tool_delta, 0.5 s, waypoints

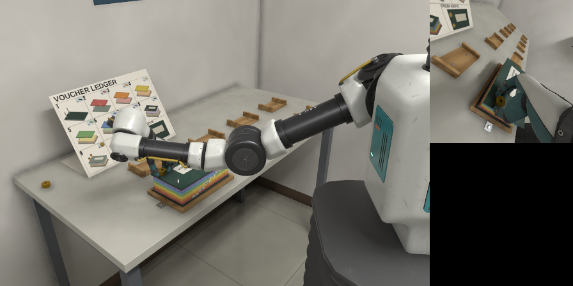R -174 561 927, 0 100 0, 63 0 78, 20, tips 15 29 124, 25 63 125, 5 64 125, -10 43 56, -22 42 51. Base. Camera 651, -1 45 89, 100 2 0

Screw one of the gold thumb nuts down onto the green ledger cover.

R500501500500500524485t502516495i497492497m500493497r500500500l500500500 B500500500
